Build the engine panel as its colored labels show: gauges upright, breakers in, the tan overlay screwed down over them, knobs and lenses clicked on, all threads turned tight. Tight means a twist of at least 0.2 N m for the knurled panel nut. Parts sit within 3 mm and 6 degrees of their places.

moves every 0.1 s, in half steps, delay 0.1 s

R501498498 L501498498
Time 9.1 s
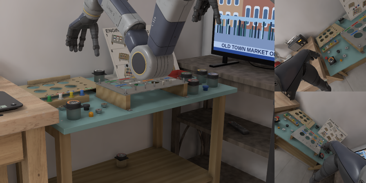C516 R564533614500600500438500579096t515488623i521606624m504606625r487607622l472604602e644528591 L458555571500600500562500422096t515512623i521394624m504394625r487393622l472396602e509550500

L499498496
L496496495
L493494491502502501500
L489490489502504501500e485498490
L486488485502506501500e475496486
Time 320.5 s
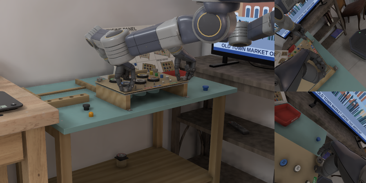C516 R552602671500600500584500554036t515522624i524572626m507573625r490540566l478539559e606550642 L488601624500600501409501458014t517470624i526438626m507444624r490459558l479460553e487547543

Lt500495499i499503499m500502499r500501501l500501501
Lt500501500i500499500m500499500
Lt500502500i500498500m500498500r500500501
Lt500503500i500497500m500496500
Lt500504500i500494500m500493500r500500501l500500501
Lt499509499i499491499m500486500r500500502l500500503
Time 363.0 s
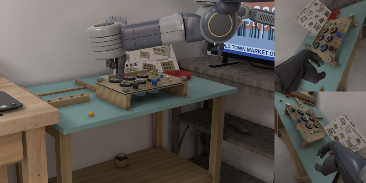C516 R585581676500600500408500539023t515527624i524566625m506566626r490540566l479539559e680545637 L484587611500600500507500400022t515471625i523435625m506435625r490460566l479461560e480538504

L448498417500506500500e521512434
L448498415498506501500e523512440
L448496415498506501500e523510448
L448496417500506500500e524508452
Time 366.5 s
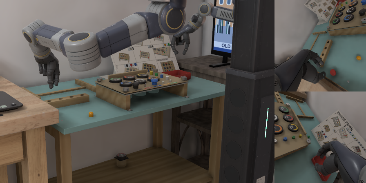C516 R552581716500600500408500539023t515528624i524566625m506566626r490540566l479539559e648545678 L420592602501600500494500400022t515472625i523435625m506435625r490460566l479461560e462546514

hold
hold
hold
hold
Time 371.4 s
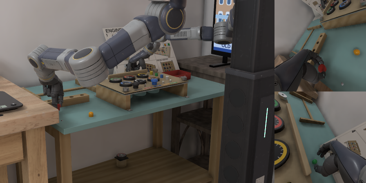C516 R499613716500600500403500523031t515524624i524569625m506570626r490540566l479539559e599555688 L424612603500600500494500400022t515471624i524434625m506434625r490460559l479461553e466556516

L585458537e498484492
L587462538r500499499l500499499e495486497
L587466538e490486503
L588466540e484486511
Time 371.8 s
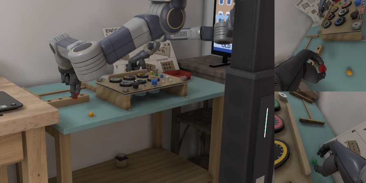C516 R500613716500600500403500523031t515524624i524569625m506570626r490540566l479539559e599555688 L442603611500600500495500400022t515471624i524434625m506434625r490459557l479460552e466552513

L588466540r499499499l500499499e481488520
L590466540e476488527
L590466540e473488537
L590466540e469490546
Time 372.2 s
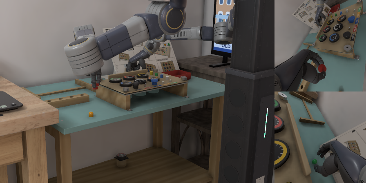C516 R499613716500600500403500523031t515524624i524569625m507570626r490540566l479539559e599555688 L459596619500600500494500400022t515471624i524434625m506434625r490458556l478459551e462549517

L590468540e466490557
L589468538
L587466538
L588470540
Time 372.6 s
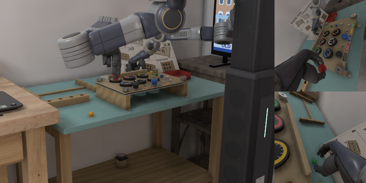C516 R499613716500600500403500523031t515524624i524569625m506570626r490540566l479539559e599555688 L481588629500600500494500400022t515471624i524434625m506434625r490458556l478459551e455547529

L590476540
L585490537e485496604
L575508533e494504593
L556532524e505520565
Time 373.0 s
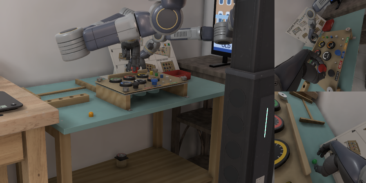C516 R500613716500600500403500523031t515524624i524569625m506570626r490540566l479539559e599555688 L500584638500600500494500400022t515471624i524434625m506434625r490458556l478459551e450546551

L537548515
L520546505
L508538500
L501520498
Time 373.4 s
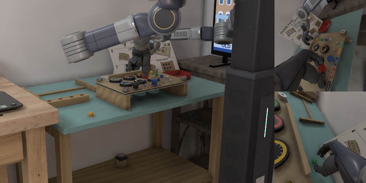C516 R500613717500600500403500523031t515524624i524569625m506570626r490540566l479539559e599555688 L509591642500600500494500400022t515471624i524434625m506434625r490458556l478459551e451551560

hold
hold
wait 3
L499500498i498509497r500499500
hold
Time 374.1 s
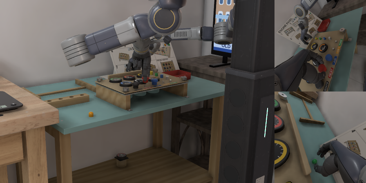C516 R500613716500600500403500523031t515524624i524569625m506570626r490540566l479539559e599555688 L509595642500600500494500400022t515471624i524434625m506434625r490458556l478459551e452553559

hold
hold
L501502498
L501506498
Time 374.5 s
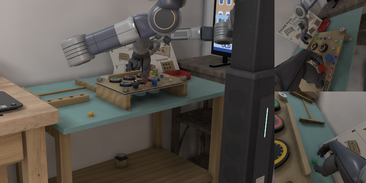C516 R500613716500600500403500523031t515524624i524569625m507570626r490540566l479539559e599555688 L509595642500600500494500400022t515472624i524435625m506435625r490457556l478459551e452553559

L501508498
L501508498
L501508498
L502508499
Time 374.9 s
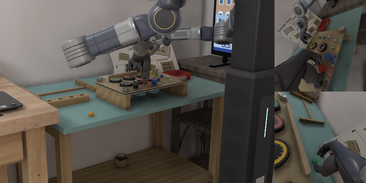C516 R500613716500600500403500523031t515524624i524569625m506570626r490540566l479539559e599555688 L509597641500600500494500400022t515472624i524434625m506435625r490457556l478459551e452554559

L502508499
L501508498
L499506498
hold
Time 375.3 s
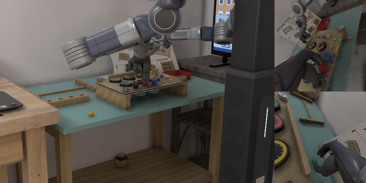C516 R500613716500600500403500523031t515524624i524569625m506570626r490540566l479539559e599555688 L509599641500600500494500400022t515472624i524434625m506435625r490457556l478459551e453555558

L501500498
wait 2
Lt501493498i499504499m500503499
Lt501500500i500501500m500501500
Lt500501500i500499500m500499500
Lt500503500i500497500m500497500
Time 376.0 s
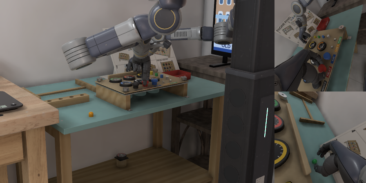C516 R500613717500600500403500523031t515524624i524569625m506570626r490540566l479539559e599555688 L509599642500600500494500400024t515473624i524434625m506434625r490457556l478459551e453556558

Lt500503500i500496500m500496500
Lt500505500i500494500m500494500r500501502l500501501
Li500497500m500496500r500503503l501502505
Lr500501505l500501504
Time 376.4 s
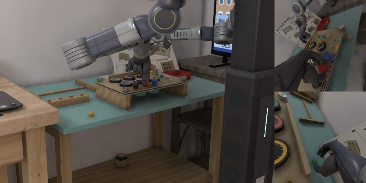C516 R500613716500600500403500523031t515524624i524569625m506570626r490540566l479539559e599555688 L509599641500600500494500400034t515477624i524428625m506429625r490458557l478459551e453556558

Lr500501503l500501503
Lr500500502l501501504
L502494499r500501505l501501504
L502486499l501500504
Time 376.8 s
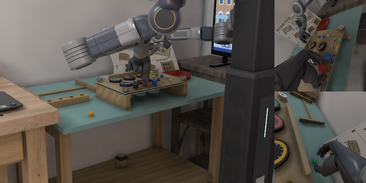C516 R500613716500600500403500523031t515524624i524569625m506570626r490540566l479539559e599555688 L509599641500600500494500400036t515479624i524428625m506428625r490459561l478461556e453556558

L502482499r500500504l500500502
L501480498e494484508
L501484498r500500501
hold
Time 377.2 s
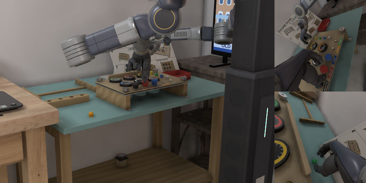C516 R500613716500600500403500523031t515524624i524569625m506570626r490540566l479539559e599555688 L509596641500600500494500400036t515479624i524428625m506428625r490460566l478461559e452554559

L502498499
Lt500495500i500504500m500504500
Lt500489500i500511500m500512500
Lt501491499i500504500m500504499r500500499
Lt500498500i500502500m500502500r500501500
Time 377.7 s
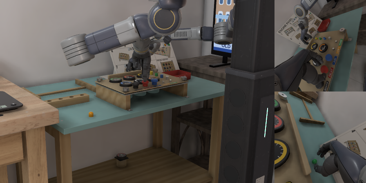C516 R500613716500600500403500523031t515524624i524569625m506570626r490540566l479539559e599555688 L509595642500600500494500400027t515474625i524432625m506432626r490460566l478461559e452553559

Lt500499500i500501500m500501500r500500501
Lt501487496i499509498m500509498r500500499l501499499
Lt500498500i500503500m500503500r500499500l501500500
Lt501494498i500503499m500503499r500500499
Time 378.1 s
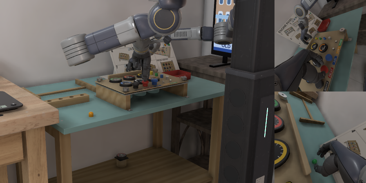C516 R500613716500600500403500523031t515524624i524569625m506570626r490540566l479539559e599555688 L509595642500600500494500400015t515468624i523437625m506437625r490460566l479461559e452553559

L501500498501500502500t501486495i499507498m500506497r500500497l500500498
Lt500501500i500501500m500501500r500500501l500500501
Lt500496499i500503499m500503499r500500499l500499499
Lt499507503i501497501m500497502r500500502l500500501
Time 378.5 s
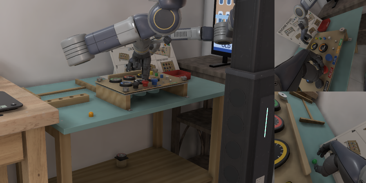C516 R500613716500600500403500523031t515524624i524569625m506570626r490540566l479539559e599555688 L509595642500600500494500400000t516456620i523444624m506443623r490460564l479461558e452553560

Lt500497500i500501500m500502500r500500498l500500498
L502502499t499508503i500496502m500497502r500500501l500500501
L502508499i500497501
L501510498
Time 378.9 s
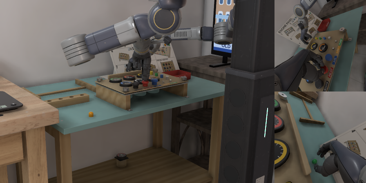C516 R500613716500600500403500523031t515524624i524569625m506570626r490540566l479539559e599555688 L509596642500600500494500400007t515463623i523441625m506441625r490460565l479461558e452553560

L501512498
L501514498m501497501
L499518496m501496502
L499522496t501502500m501495503
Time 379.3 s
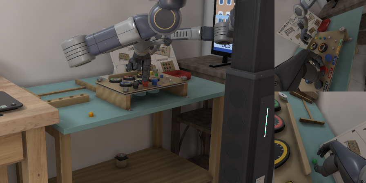C516 R500613716500600500403500523031t515524624i524569625m506570626r490540566l479539559e599555688 L509596642499600501494501400011t515466624i523439625m506442623r490460566l478461559e452554559

L501524496
L501526496m501495504
Lm500494503
Lt501496500i500502500m500498502r500500499l500500499
Lt501492498i500504499m500500501r500500497l500500497
R500500500t500501500m500499500 L499522496t502488497i499506498m500502500l501500497
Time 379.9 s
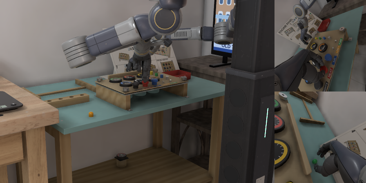C516 R500613716500600500403500523031t515524624i524569625m506570626r490540566l479539559e599555688 L509597642499600502494502400011t515466623i523439625m506442623r490460566l478461559e452554559

R500508500t500506499i499498500m500497499 L499518496t501489497i499505498r500500497
R501516502t500503500m500498500 L499512496t501490498i499503499r500500497l501499498
R501520502t500504499m500498499 L499506498t502492498m500500501l501499498
R502520499t500498500i501500500m499500500 L499498498r500500498l500500498
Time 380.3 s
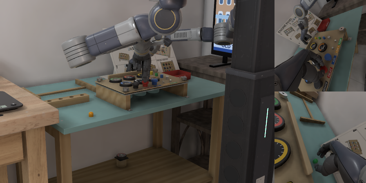C516 R500614716500600500403500523027t515527624i524569625m506568625r490540566l479539559e599556688 L509597642500600501494501400008t514465623i523440625m506443622r490460562l479461556e452554559

R501518498t500499500i501500500m499500500 L499492498t501496498i500502499m500498501r499500500l501500500
R501514498t500502501i500496500m500497501 L500486500t500503500i500498500m500495502r500500502l500500502
R501506498i500495500m501496500 L501486498t500510502i500494501m500492502l500500503
R503502497t500504500i500495500m501495500 L503492497r500500502l500500503
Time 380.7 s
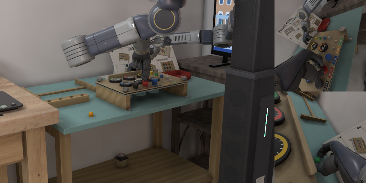C516 R500619717500600500403500523025t515527624i524567625m506567625r490540566l479539559e598558687 L509595642500600500495500400006t515462622i523441624m506441624r490460561l479460555e452554560

Rt500505500i500495500m500495500 L501496498r500500502
R502500499i500495500m500495500 Lr500500502l500500502
Rt500504500i500495500m500495500 Lt500501500r500500502
Rt500499500m500499500 Lr500500502l500501501
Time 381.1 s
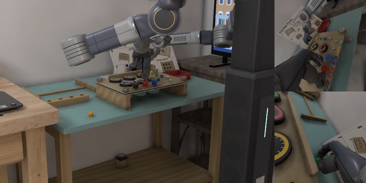C516 R500620717500600500403500523014t515532625i524561626m506561626r490540566l479539559e598558687 L509594641500600500494500400022t515472625i523434626m506435625r490460564l479460558e452553560

Rt500505498i499499499m500498499
R501500498t501510497i499497499m499497498r500500497l500500498
R501496498t501512497i499497499m499496498l501500497 L501496498t500504500i500497500m500496500
R501480498i499495498r500500497 L496484495500498500500i500496500
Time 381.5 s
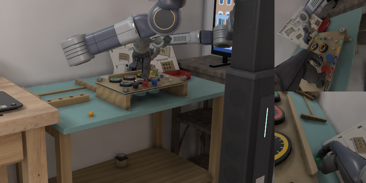C516 R500620717500600500403500523012t515532624i524559625m506559625r490540565l479539559e598558687 L509594642500600500494500400023t515472625i523434626m506434625r490460566l479461559e452553560

R501460498m500495498r500500497l501501497 L489470491500496500500e494482493
R503438495i499494498r500500497 L475470476500492500500e491478467
R508420490r500500497l500500498e513460517 L456480460500488500500e494484433
R514410482r500500497l500500498e519456518 L438496447500486500500e505492403
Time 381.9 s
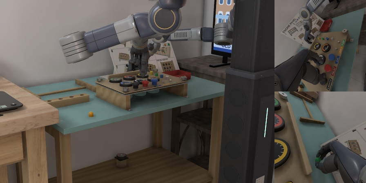C516 R500612716500600500403500523011t515534624i524559625m506559625r490540561l479540555e600555688 L505589639500600500498500400030t515476625i523431626m506431625r490460566l479461559e451550556

R519410472e525460514 L429510439500482500500e516498386
R527422462r500501498l500501498 L427518437500480500500e530500384
R535440453 L427524439500480500500e540500389
R542460443 L427526439500478500500e548498396
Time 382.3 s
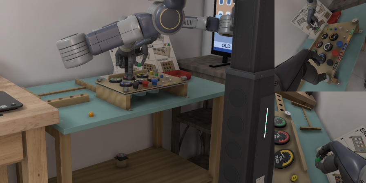C516 R504593710500600500403500523011t515534624i524559625m506559625r491540558l479540553e606546691 L490591627500600500511500401030t515476625i523431626m506431625r490460566l479461559e454549532

R548478433t500509497r499501499l500501499 L427526439500478500500e554496409
R554492425 L427526439498478501500e552492419
R558502418 L427528439498478501500e552490432
R560506415r500501499 L428534443500480500500e551492443
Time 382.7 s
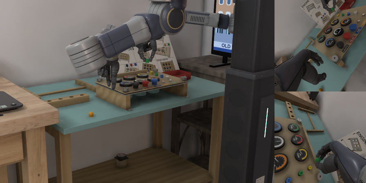C516 R512587698500600500403499523011t515534624i524559625m506559625r490541557l478541552e618545691 L476596615500600500526500403030t515476625i523431626m506431625r490460566l479461559e466548510

R561508413 L433540446500482500500e547498454
R561510413 L446546455501484502500e539506469
R560514415 L464548468501488502500e526512482
R554522425 L481542482498492501500e505504496
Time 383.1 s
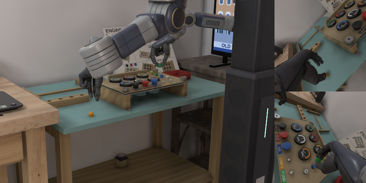C516 R527589677499600500403499523011t515533624i524559625m506559625r490542556l478542551e630548687 L459606602500600500541500409030t515476625i523431626m506431625r490460566l479461559e477547500

R543528438 L492532492498494501500e492492502
R527530462 L497516497
R514530482
R506518492
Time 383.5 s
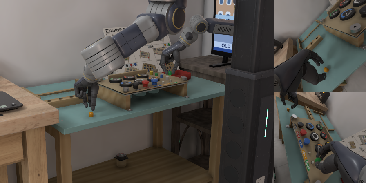C516 R537595664500600500403500523011t515533624i524559625m506559625r490542556l478542551e637553682 L456613599500600500545500411030t515476625i523430626m506431625r490460566l479461559e477547499

hold
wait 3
R502500499
R502500501
hold
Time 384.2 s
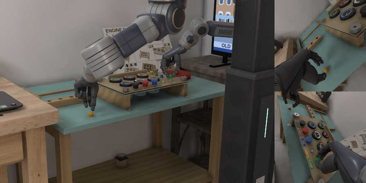C516 R537597663500600500403500523011t515533624i524559625m506559625r490542556l478542551e638554681 L456613599500600500545500411030t515476625i523430626m506431625r490460566l479461559e477547499

hold
hold
R501502498
R501506498
R501510498
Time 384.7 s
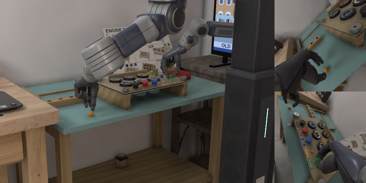C516 R537597663500600500403500523011t515533624i524559625m506559625r490542556l478542551e638555680 L456613599500600500545500411030t515476625i523430626m506431625r490460566l479461559e477547499

R502510499
R502510499
R502510499
R502508499
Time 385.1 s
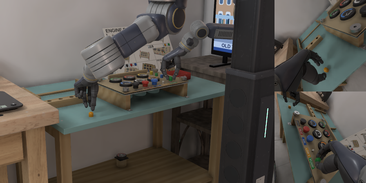C516 R537600663500600500403500523011t515533624i524559625m506559625r490542556l478542551e638556680 L456613599500600500545500411030t515476625i523431626m506431625r490460566l479461559e477547499

hold
R501502498
L502500499
hold
